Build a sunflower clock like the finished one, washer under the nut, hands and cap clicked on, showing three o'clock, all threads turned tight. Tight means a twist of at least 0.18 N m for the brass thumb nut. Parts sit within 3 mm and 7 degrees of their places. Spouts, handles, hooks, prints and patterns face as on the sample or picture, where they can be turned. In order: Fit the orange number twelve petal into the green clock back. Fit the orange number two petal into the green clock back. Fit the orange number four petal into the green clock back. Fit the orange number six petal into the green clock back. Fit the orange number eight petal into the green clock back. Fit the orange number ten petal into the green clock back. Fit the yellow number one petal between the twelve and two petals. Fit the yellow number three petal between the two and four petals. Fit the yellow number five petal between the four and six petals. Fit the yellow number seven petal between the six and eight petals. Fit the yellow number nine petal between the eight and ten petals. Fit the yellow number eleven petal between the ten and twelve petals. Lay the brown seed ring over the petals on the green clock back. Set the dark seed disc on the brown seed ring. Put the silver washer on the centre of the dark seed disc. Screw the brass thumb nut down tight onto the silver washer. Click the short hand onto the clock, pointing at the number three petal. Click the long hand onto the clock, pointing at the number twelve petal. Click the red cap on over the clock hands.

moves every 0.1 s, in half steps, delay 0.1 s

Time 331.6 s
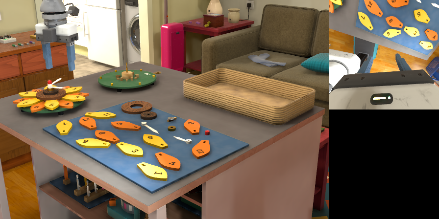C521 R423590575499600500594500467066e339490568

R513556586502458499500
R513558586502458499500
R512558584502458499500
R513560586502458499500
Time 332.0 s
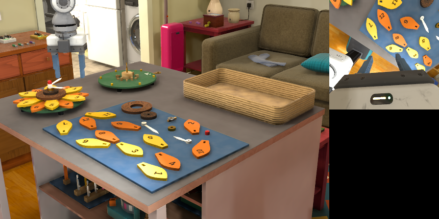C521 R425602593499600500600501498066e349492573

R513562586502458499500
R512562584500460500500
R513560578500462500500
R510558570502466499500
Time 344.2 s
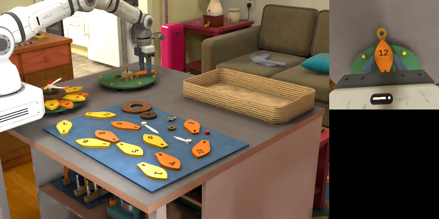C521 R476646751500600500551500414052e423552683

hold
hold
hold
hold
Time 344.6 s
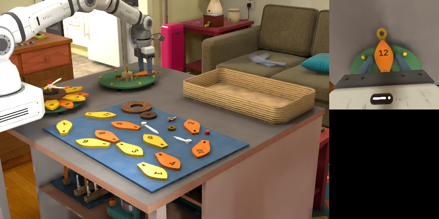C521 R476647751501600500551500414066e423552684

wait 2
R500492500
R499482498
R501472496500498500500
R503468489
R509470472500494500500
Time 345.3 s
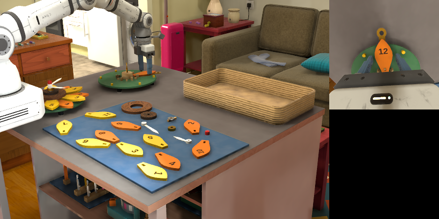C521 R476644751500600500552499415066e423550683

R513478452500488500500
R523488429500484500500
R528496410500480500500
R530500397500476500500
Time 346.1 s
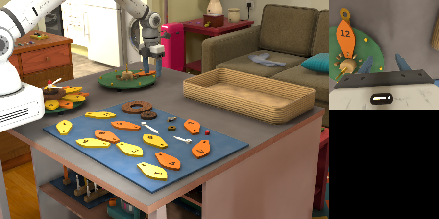C521 R486639718501600500572500430066e429529666

R531500393498476501500
R533500392500474500500
R533498392500474500500
R531498393498476501500
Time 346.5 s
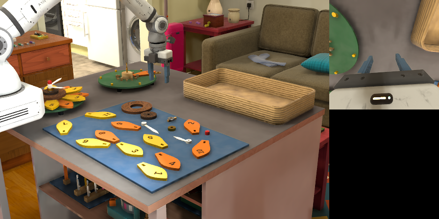C521 R493639695500600500584500445066e434522655

R531498393498476501500
R531500393498476501500
R533500392500476500500
R533500392500476500500
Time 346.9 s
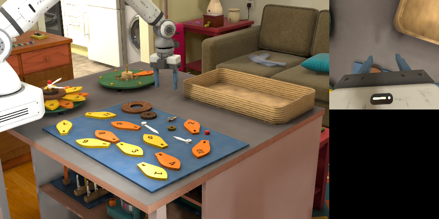C521 R500639672500600500592500461066e438518642

R533498392500476500500
R531500393498476501500
R531500393498476499500
R531500393498476499500
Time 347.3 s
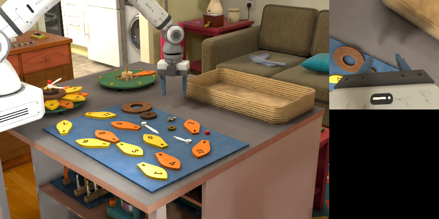C521 R507639649500600501598500479066e442518630

R531498393500476500500
R531500393500476500500
R531500395498476501500
R528502404498478501500
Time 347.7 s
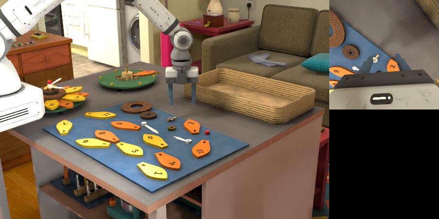C521 R514639626500600501600500497066e445519617

R524506420500482500500
R518512442500486500500
R510516464499492498500
R504516484498496499500
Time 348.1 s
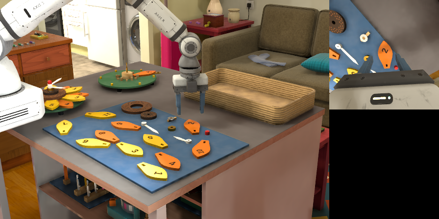C521 R520640609500600501599500511066e448523607

R502510493
R502504499500500500500
R500502500
hold
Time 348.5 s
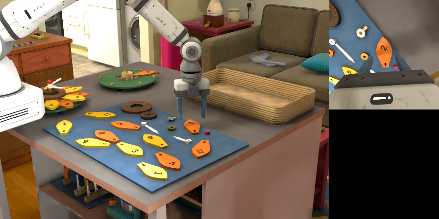C521 R520643606500600500599500513066e449524606

hold
hold
R501508502
R501516502
R501526502
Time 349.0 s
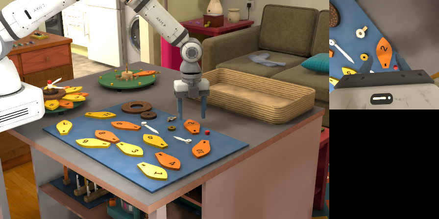C521 R520644607500600500599500512066e450525606

R499530502
R499528502
R500522500
R500512500
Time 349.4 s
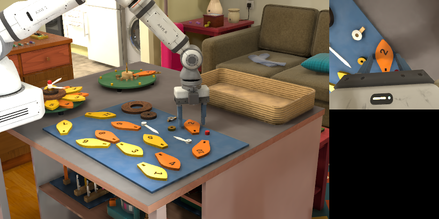C521 R520650607500600500599500512066e452528607

hold
R500500500
R500500500500500500460
R500500500500500500460
R500500500500500500460
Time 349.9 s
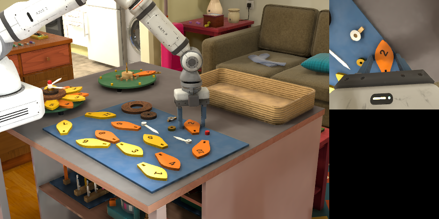C521 R520651607500600500599500512066e452530607

R500500500500500500460
R500500500500500500490
R500500500500500500490
R500500500500500500490
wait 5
R500490500
R499478502
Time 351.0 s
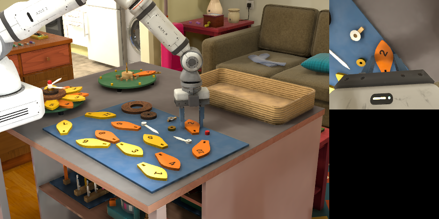C521 R520651607500600500599500512052e452530607

R495464512500506500500
R491454526500514500500
R483454549500526500500
R475460570500536500500
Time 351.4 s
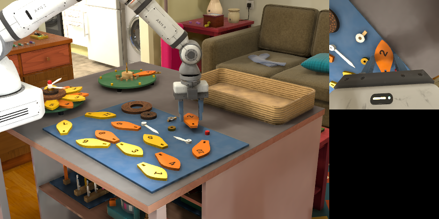C521 R519644610500600500600500507052e450525608

R468476589500546500500
R464490603500552500500
R463498607502556501500
R463498607502556499500
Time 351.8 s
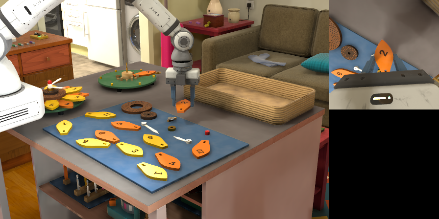C521 R513639628500600499597500475052e445518618

R460500606502556499500
R461500608500556500500
R463500607501556502500
R463498607502556499500
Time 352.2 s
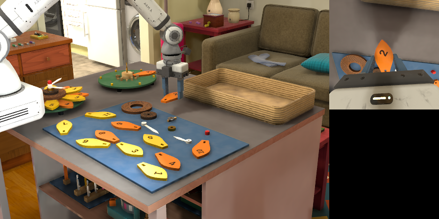C521 R504639651500600499578499438052e440516631

R461498608502558499500
R461498608502558499500
R463500607502556499500
R462500605502556499500
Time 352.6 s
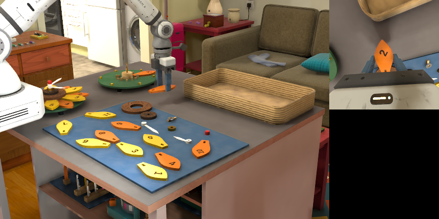C521 R496639674500600500546499411052e436516643

R460500606502556501500
R460500606502556501500
R463500607500558500500
R463500607500558500500
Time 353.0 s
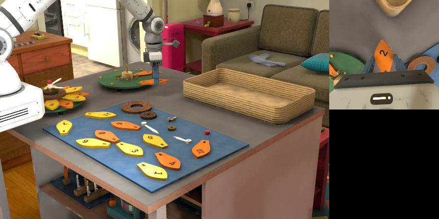C521 R488639697500600500506500400052e431519656

R464500603502554499500
R466498596502550499500
R471500577502542499500
R478506559502532499500
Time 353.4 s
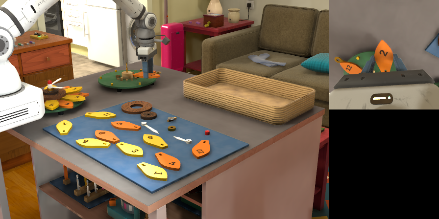C521 R480639719500600500466500406052e426525667

R487510535502520499500
R494512516
R499512504500502500500
R500508500
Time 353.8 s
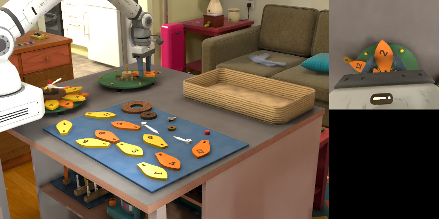C521 R476641728500600500451500413052e424529672

R500504500
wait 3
R499500498
hold
hold
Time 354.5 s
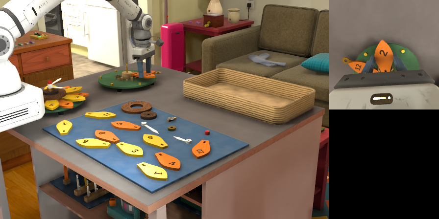C521 R476642728500600500451500413052e424530672

hold
R500504500
R499508498
R499512498
R499512498
R500512500
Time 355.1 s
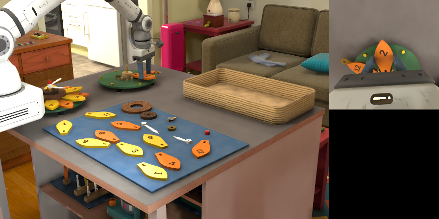C521 R476644728500600500451500413052e425531672

R500510500
R500508500
R499508498500500500514
hold
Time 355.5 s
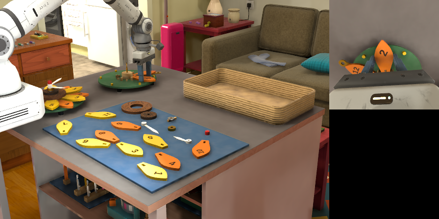C521 R476646728500600500451500413052e425533673

hold
hold
hold
hold
R500492500
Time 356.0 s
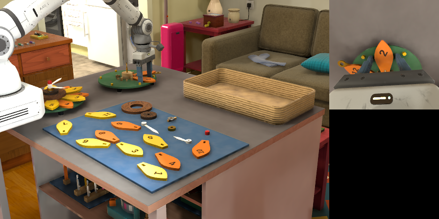C521 R476647727500600500451500413066e425533673

R499484498
R500472487500502500500
R504468472
R507472448500504500500
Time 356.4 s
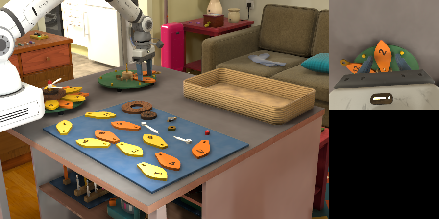C521 R477643726500600500450500413066e425530672

R508480427500506500500
R510488405500508500500
R512496394500510500497
R513500388501510502500
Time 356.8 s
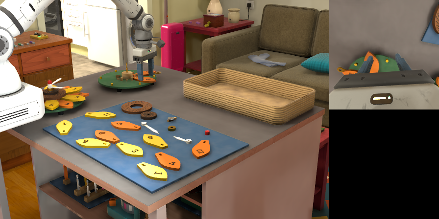C521 R479639709500600500446500416066e426521664

R513500388501508502500
R513498388498508501500
R513498388498510499500
R513500388498510501500
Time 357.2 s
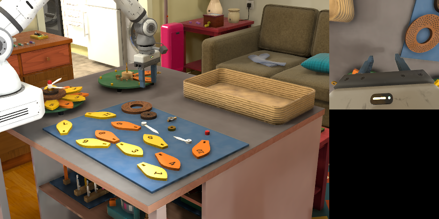C521 R482639684500600500441500420063e429513651

R512500386500510500500
R513500388500510500500
R513500388498510501500
R515500387498508501500
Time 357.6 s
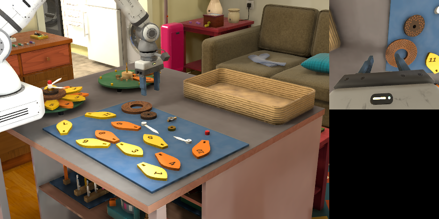C521 R484639660500600501435500424063e431508638

R513498388500508500500
R513498388500510500500
R513500388498510501500
R513500388498510501500
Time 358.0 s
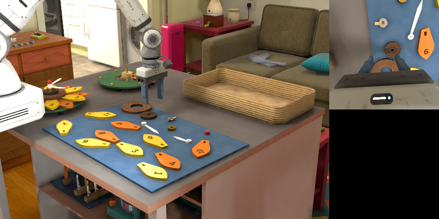C521 R487639636500600501430500429063e434506625

R512500386498510501500
R512500386499508498500
R513500388499508498500
R513500388498510501500
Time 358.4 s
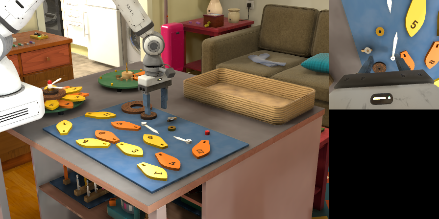C521 R490639612500600501425501434063e435506611

R513500388498510501500
R513500388500510500500
R511500388500510500500
R513500388498510501500
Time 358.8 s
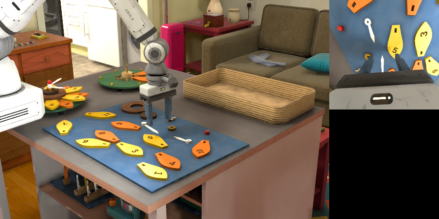C521 R493639587500600501420501440063e436507597

R513500388498508501500
R513498388498508501500
R511500390500510500500
R510502401500508500500
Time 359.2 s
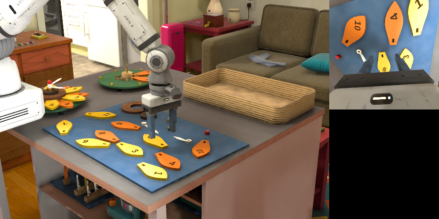C521 R496639563500600500416500445063e437511584

R508508414498506499500
R507512439498506499500
R504516463
R501514483
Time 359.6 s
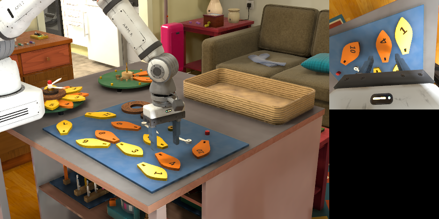C521 R498641547500600500414500449063e438517574

R501510496
R500506500
hold
hold
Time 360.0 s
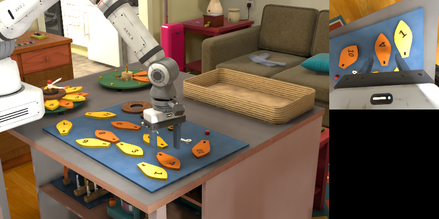C521 R498643546500600500414500449063e438519572

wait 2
R502508499
R502516501
R502526501
R502530501
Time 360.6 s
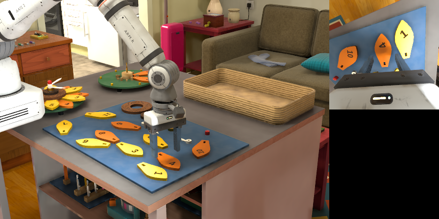C521 R498646546500600500414500449063e439520572

R500528500
R500522500
R500512500
hold
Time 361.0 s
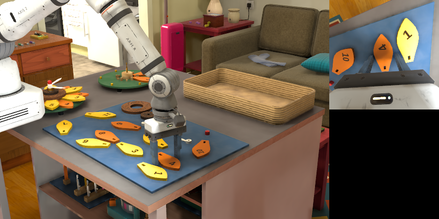C521 R498651546500600500414500449063e441524571

hold
R500500500500500500460
R500500500500500500460
R500500500500500500460
R500500500500500500460
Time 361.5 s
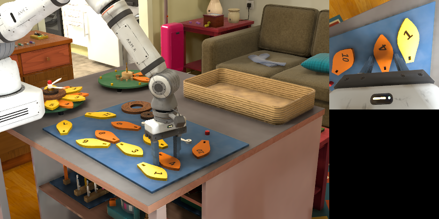C521 R499651546500600500414500449053e442524571

R500500500500500500490
R500500500500500500490
R500500500500500500490
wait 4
R500490500
R499478502
R498464513
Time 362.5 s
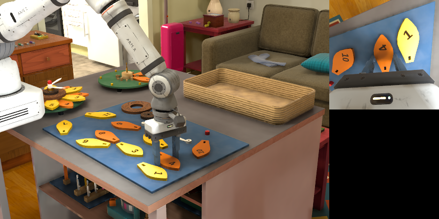C521 R498651546500600500414500449050e441524571

R493456527500502500500
R488454550500504500500
R483460570500506500500
R479476590501508502500
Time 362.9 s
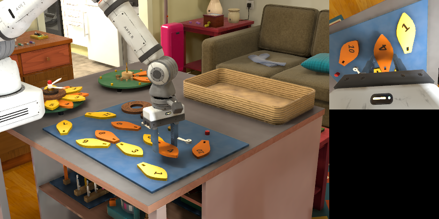C521 R497642552500600500413500451050e438516576

R478490600501508502500
R475498607500508500500
R475498607502510499500
R474500608502510499500
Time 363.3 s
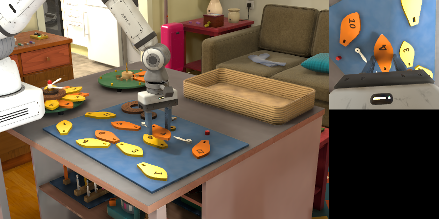C521 R492639573500600499410500456050e435508588

R475500607502510499500
R475500607500508500500
R475500607501508502500
R475500607502510501500
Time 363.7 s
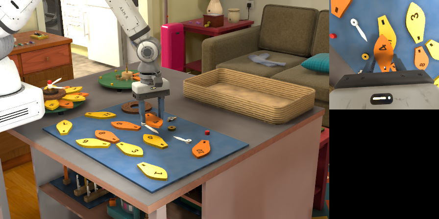C521 R486639596500600499407500463050e434504600

R473498606502510499500
R473498606502508499500
R474500608500508500500
R475500607500508500500
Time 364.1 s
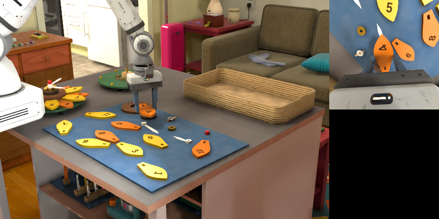C521 R481639619500600500405500469050e431502614

R475500607502510499500
R475500605502510499500
R475500605502508499500
R475498607502508501500
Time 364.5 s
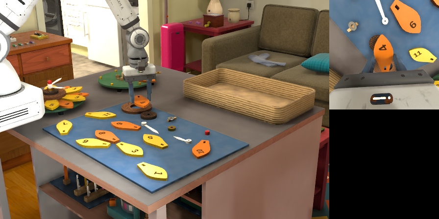C521 R475639642500600499403500476050e428502627

R474498608501510502500
R474500608500510500500
R475500607502508499500
R475500605502508499500
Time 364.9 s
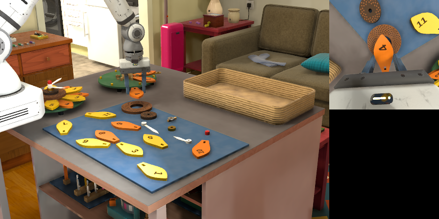C521 R469639665500600499402500483050e424503640

R475500605502510499500
R474500608500510500500
R473500606500508500500
R475498605502508499500
